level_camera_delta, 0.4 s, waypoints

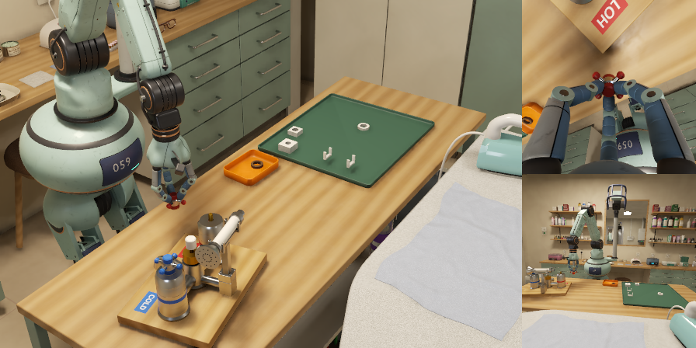R -221 877 1296, 0 100 0, -99 0 13, 13, tips 0 -16 147, 12 9 147, -11 6 146. Base. Camera 996, -1 54 84, 100 2 0

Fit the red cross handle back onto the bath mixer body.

R564429423500501499487t500510495i487491493m512494493 B500500500
